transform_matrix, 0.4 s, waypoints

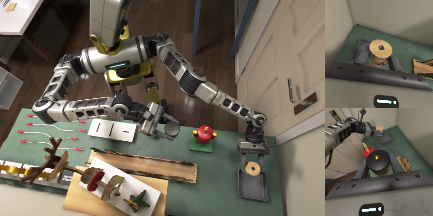R 489 177 293, 43 71 -55, 85 -52 0, 56. L 677 455 134, 80 -24 -54, -28 -96 0, 51. Base. Camera 692 160 941, -42 0 -91, 21 97 -10
right matrix: 0.286 0.855 0.433 0.489 0.472 -0.519 0.713 0.177 0.834 0.001 -0.551 0.293; gripper: 0.056
left matrix: 0.522 -0.283 0.805 0.677 -0.151 -0.959 -0.239 0.455 0.839 0.003 -0.543 0.134; gripper: 0.051
base: 0.000 0.000 0.000

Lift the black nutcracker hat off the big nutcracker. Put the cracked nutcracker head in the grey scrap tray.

right matrix: 0.284 0.856 0.433 0.489 0.470 -0.518 0.715 0.178 0.836 0.000 -0.549 0.293; gripper: 0.042
left matrix: 0.536 -0.091 0.839 0.701 -0.053 -0.996 -0.075 0.474 0.842 -0.004 -0.539 0.091; gripper: 0.036
